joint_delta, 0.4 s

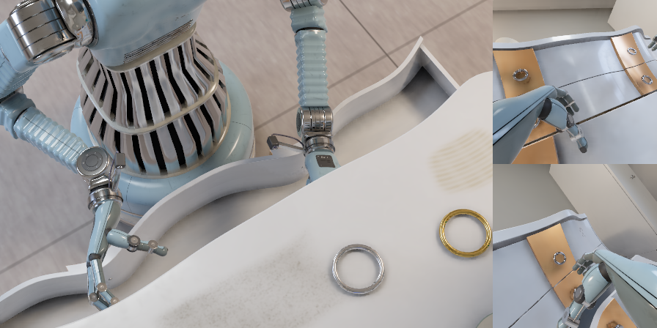R joints -8 25 -10 132 111 38 -23, 522 -257 656, 84 50 -20, 53 -82 21, 108, tips 16 23 126, 25 155 127, 7 155 127, -11 156 122, -28 156 103. L joints 13 33 -26 97 32 25 5, 567 92 517, 59 -49 -64, -67 15 -73, 69, tips 16 -46 128, 25 -132 127, 6 -132 127, -11 -133 122, -27 -135 106. Torso joints 107. Camera 1054 -293 2020, -41 20 -89, 52 85 -5

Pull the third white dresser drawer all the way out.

L529492472420488555520501t500500500i500499500m500499500r500500500l500500500
